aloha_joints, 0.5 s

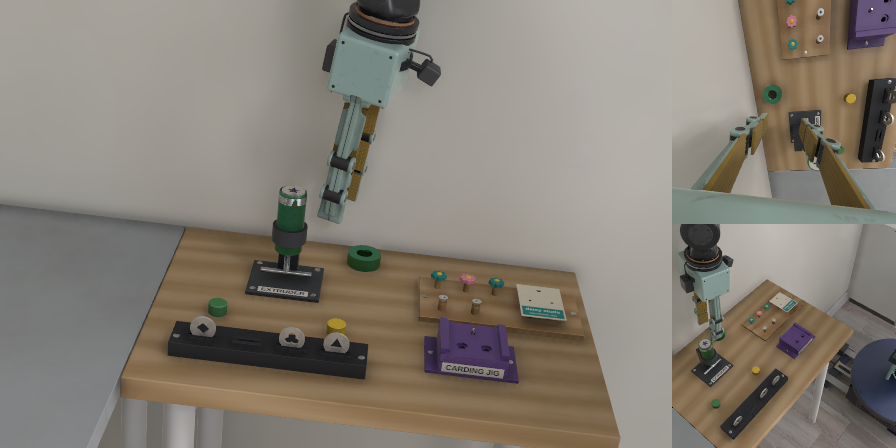R joints 39 43 103 3 26 -30, 669 -515 122, 12 -6 -99, 22 97 -3, 64. Torso joints 154. Camera 642 822 734, 2 -90 -44, -99 -7 10
[0.689, 0.756, 1.798, 0.059, 0.459, -0.517, 0.36, 0.154]

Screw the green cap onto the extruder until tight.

[0.697, 0.786, 1.845, -0.138, 0.369, 0.316, 0.36, 0.154]
